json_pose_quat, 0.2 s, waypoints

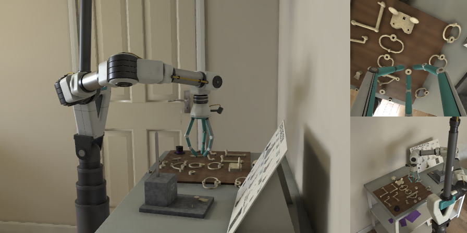R 564 -105 95, -1 0 -100, -4 -100 0, 28, tips 0 -20 199, 18 10 199, -18 10 199. Camera 897 -1583 485, -28 95 -16, 96 28 -3
{"arm": {"position": [0.564, -0.105, 0.095], "rotation": [0.002, 1.000, -0.021, -0.003], "gripper": 0.028, "thumb": [0.000, -0.020, 0.199], "index": [0.018, 0.010, 0.199], "middle": [-0.018, 0.010, 0.199]}}

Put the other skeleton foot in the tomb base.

{"arm": {"position": [0.526, -0.051, 0.096], "rotation": [0.001, 0.999, 0.040, -0.004], "index": [0.018, 0.011, 0.199], "middle": [-0.018, 0.011, 0.199]}}
